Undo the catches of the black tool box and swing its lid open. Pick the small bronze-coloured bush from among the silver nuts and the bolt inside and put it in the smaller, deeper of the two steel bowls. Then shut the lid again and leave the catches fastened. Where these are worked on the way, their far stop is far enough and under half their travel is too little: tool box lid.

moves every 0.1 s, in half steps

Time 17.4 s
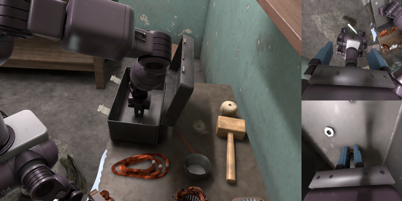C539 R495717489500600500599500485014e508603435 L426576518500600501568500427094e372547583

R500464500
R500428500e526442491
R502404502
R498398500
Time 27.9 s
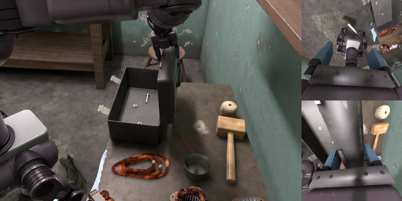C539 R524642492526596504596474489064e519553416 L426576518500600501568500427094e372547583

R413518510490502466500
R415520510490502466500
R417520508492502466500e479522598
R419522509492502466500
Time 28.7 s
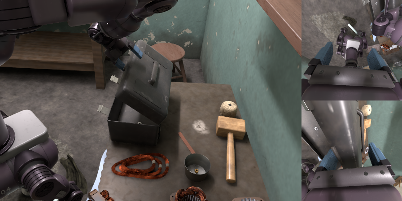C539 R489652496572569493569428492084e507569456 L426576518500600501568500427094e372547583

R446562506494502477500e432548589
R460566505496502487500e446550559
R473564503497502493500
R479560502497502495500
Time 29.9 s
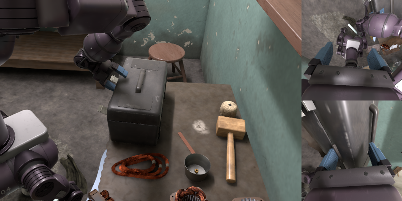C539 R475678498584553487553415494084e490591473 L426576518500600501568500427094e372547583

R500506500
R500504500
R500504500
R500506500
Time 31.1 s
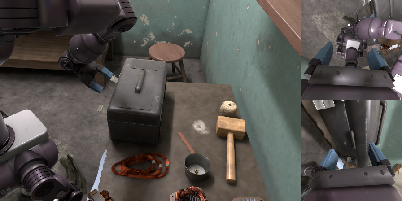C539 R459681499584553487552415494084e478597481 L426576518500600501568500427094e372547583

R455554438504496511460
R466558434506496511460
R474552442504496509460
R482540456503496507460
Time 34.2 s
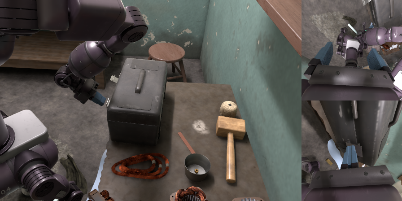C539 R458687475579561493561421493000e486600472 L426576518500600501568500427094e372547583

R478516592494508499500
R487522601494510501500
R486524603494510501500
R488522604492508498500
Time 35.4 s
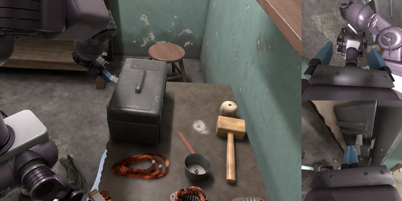C539 R460695526577559475559420494000e462606486 L426576518500600501568500427094e372547584

R533454496
R529468495
R523482496
R513490498
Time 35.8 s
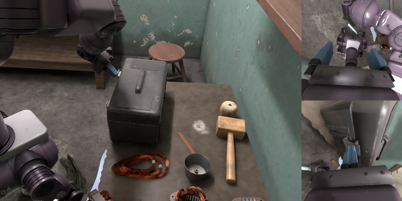C539 R467686526577559476559420494000e469599485 L426576518500600501568500427094e372547584

hold
R502500500
hold
R496500499500500500540
R475494493500500500540
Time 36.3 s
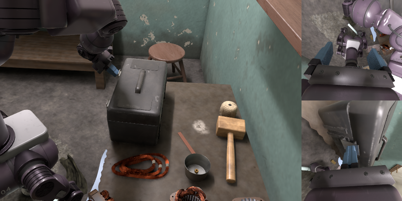C539 R467686525577559476559420494000e470599485 L426576518500600501568500427094e372547583

R450484486500500500540
R438462482500500500540
R440444482500502500540
R454444485500502500540e495456517
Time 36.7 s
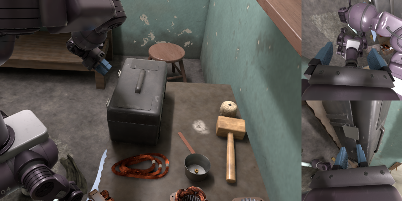C539 R456678522577559476559420493033e469595487 L426576518500600501568500427094e372547583

R465456489500500500540e488454522
R481476494500500498540e489470516
R493494497498502500532
hold
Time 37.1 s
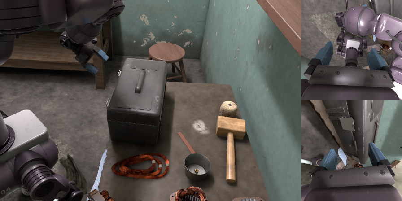C539 R451673521577559476559419493091e467589490 L426576518500600501568500427094e372547584

R502498500500500500500
hold
hold
R500502500
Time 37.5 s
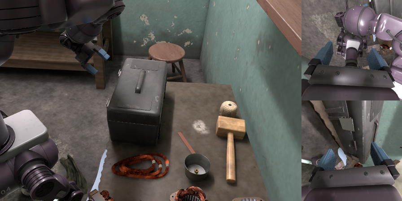C539 R451672521577559476559419493094e467588490 L426576518500600501568500427094e372547583

hold
hold
hold
hold
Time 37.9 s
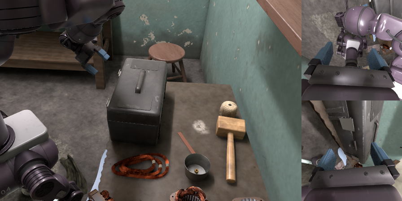C539 R451672521577559476559419493094e467588490 L426576518500600501568500427094e372547583

hold
hold
hold
hold
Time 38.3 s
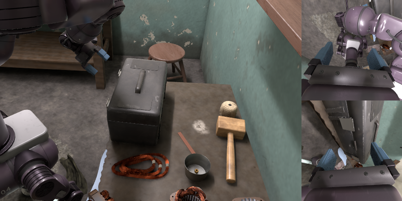C539 R451672521577559476559419493094e467588490 L426576518500600501568500427094e372547583

done
